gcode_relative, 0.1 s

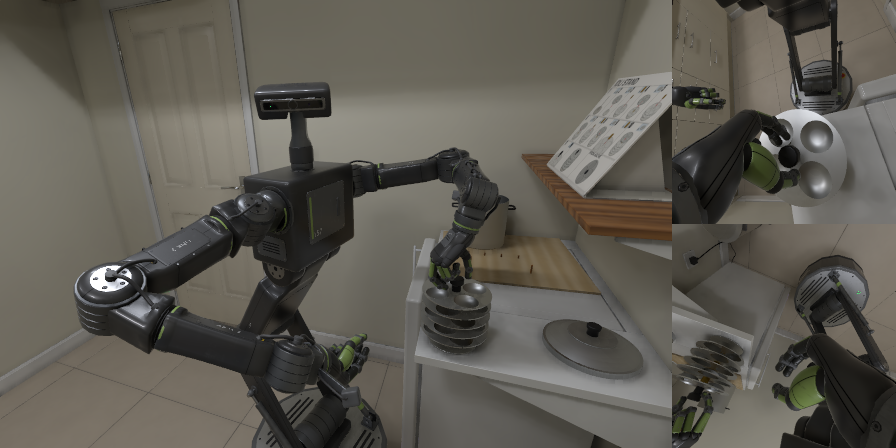R 331 -208 974, 4 100 5, -12 6 -99, 17, tips 15 31 124, 23 63 125, 6 63 125, -10 40 66, -21 39 60. L 438 62 1031, 28 23 -93, 76 54 36, 45, tips 15 -16 124, 24 -77 126, 6 -77 125, -10 -40 66, -22 -39 59. Base. Camera 636 -701 1450, -55 76 -34, 82 57 -4

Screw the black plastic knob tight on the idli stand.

T1 G91 G1 X0.0 Y0.0 Z0.0 A0.0 B0.0 C0.0 S16.7
T2 G91 G1 X0.0 Y0.0 Z0.0 A-0.1 B-0.4 C12.2 S45.4
